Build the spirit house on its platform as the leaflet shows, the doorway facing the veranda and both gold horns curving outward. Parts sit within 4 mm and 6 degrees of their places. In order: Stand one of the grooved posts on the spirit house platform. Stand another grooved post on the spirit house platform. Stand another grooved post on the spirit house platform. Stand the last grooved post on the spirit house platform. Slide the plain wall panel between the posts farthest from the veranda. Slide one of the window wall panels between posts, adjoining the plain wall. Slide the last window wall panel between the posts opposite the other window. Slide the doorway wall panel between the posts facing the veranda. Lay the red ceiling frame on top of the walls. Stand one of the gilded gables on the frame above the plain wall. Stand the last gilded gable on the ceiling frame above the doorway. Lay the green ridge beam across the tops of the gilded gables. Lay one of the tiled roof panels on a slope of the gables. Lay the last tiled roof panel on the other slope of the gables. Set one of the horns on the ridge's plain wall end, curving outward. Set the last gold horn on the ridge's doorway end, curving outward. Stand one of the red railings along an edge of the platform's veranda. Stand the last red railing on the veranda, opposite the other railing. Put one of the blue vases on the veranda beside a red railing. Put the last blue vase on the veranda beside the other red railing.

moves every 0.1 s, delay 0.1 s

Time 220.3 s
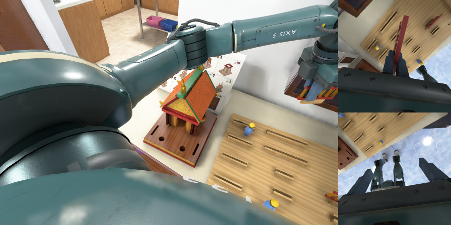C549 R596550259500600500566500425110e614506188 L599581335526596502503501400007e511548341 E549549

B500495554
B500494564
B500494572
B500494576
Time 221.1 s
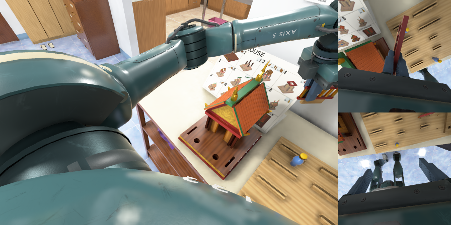C549 R596550259500600500566500425110e614506189 L599581335527596501503501400007e510548341 E549549

B499496546
B500497532
B500499517
hold
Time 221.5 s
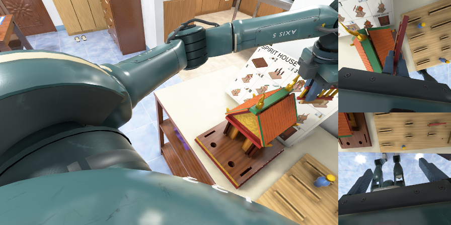C549 R597550259500600500566500425110e613506187 L599581335527596501503501400007e512548341 E549549

hold
L498500501 B500500500
L488500505500498500500
L475500511500495500500
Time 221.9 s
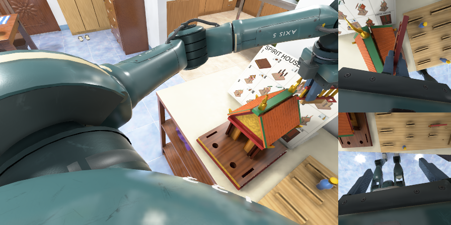C549 R596550259500600500566500425110e613506187 L598581335526596502503501400007e511548342 E549549

L462500518499493500500
L454500521499492500500
L447500524499490501500
L442500525500489501500
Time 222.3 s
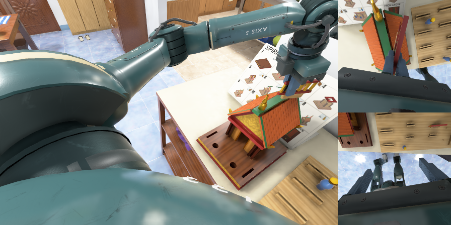C549 R596550259500600500566500425110e613506186 L582581342527596504514500401007e494550350 E549549

L443501525500490501500
L448503523499491501500
L457510520499492501500
L464519517500492500500
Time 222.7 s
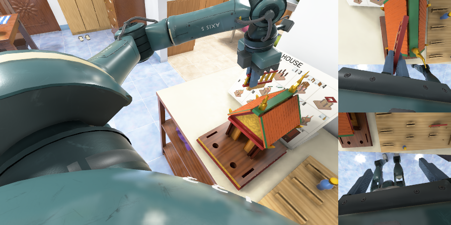C549 R596550259500600500566500425110e613506186 L559582352525596507528500404007e473552354 E549549

L472530513500492500500
L478539510500492500500
L483550508500491501500
L485559507500490501500
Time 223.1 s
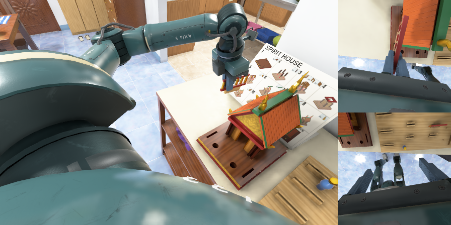C549 R596550259500600500566500425110e613506186 L548596357524596510539500408007e461557353 E549549

L488561506500489500500
L490558504500490500500
L494551501500494500500
L498545496
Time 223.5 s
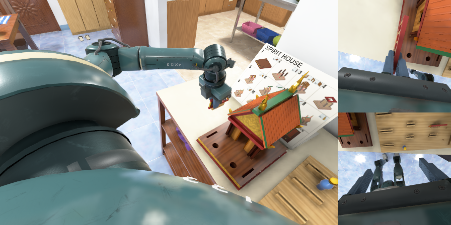C549 R596550259500600500566500425110e613506186 L543620359522597513552500414007e457565351 E549549

L499540487
L499535479
L498527477
L499520479
